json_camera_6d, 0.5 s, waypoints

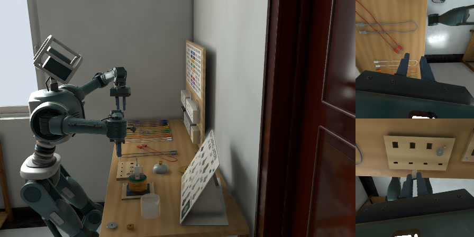R -309 186 1856, 1 96 29, 36 26 -89, 11. L -330 -61 2056, 1 96 29, -99 -3 14, 27. Base. Camera 805, -1 -96 -29
{"right": {"position": [-0.309, 0.186, 1.856], "rotation": [0.931, -0.113, 0.347, 0.365, 0.264, -0.893], "gripper": 0.011}, "left": {"position": [-0.330, -0.061, 2.056], "rotation": [-0.143, 0.286, -0.948, -0.990, -0.033, 0.140], "gripper": 0.027}, "base": [0.000, 0.000, 0.000]}

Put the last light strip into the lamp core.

{"right": {"position": [-0.290, 0.170, 1.711], "rotation": [0.578, -0.235, 0.781, 0.816, 0.157, -0.557], "gripper": 0.007}, "left": {"position": [-0.330, -0.061, 2.056], "rotation": [-0.143, 0.286, -0.947, -0.990, -0.033, 0.140], "gripper": 0.027}, "base": [0.000, 0.000, 0.000]}
